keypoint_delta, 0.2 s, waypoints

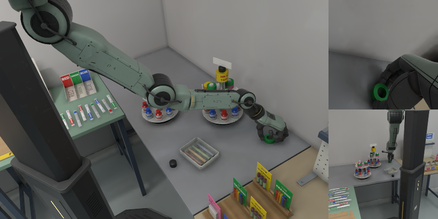R 345 872 823, 0 100 1, 99 0 -16, 37, tips 20 26 148, 31 83 150, 8 82 150, -13 48 76. Base. Camera 893, -9 62 78, 99 14 0

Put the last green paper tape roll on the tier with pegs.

R500483500515500498486500502t501518496i498489498m499490497r500500497 B500500500
